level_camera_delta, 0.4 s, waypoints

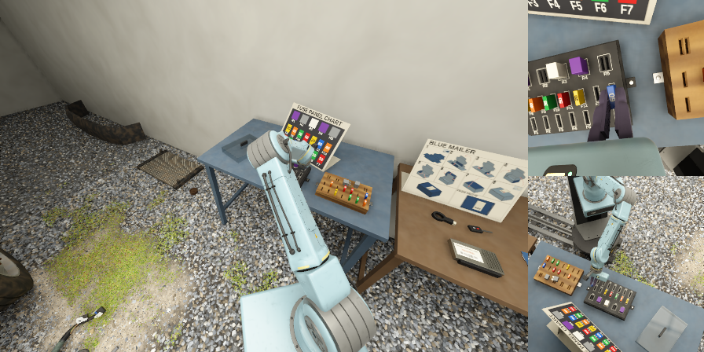R 223 607 730, 28 82 49, 87 0 -50, 7. Base. Head -12 43. Camera 713, 0 68 73, 100 0 0

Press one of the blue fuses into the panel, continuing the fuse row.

R462522522500500500493 B500500500 E501500
